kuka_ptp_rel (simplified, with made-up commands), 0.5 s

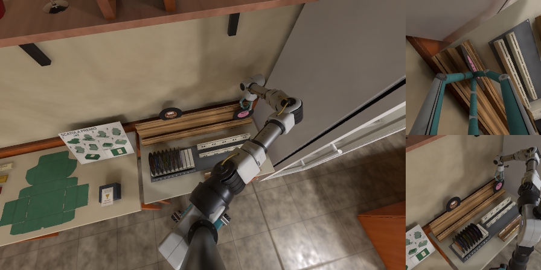R joints 47 101 -79 80 104 -61 -108, 244 -813 230, 0 0 -100, 9 100 0, 0, tips 0 -4 199, 6 4 199, -4 2 198. Torso joints 531. Base. Head -49 64. Camera 13 -62 1270, 29 -32 -90, -75 -66 0

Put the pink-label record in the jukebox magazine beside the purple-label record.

PTP_REL {A1 1.11, A2 7.61, A3 6.01, A4 21.06, A5 -4.22, A6 -4.49, A7 4.18}
GRIP(25.0)
